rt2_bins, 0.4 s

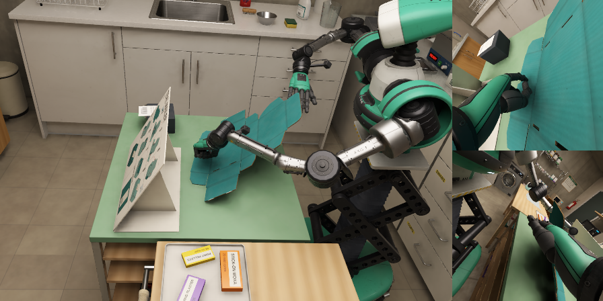R 291 -133 970, 1 26 -97, 5 97 26, 28, tips 55 104 74, 27 141 100, 4 153 102, -17 142 101, -41 126 79. L 615 65 815, -3 5 -100, -56 83 6, 0, tips 33 -78 95, 29 -111 121, 5 -40 64, -10 -38 58, -22 -38 55. Base. Camera 572 1133 1683, -1 -80 -60, -99 -5 9

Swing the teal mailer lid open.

0 100 128 65 128 128 128 180 128 128 128 128 128 128 128 128 128 128 128 128 128 127 131 128 129 130 127 128 126 255 128 128 128 129 129 129 128 128 128 128 128 128 128 128 128 128 128 128
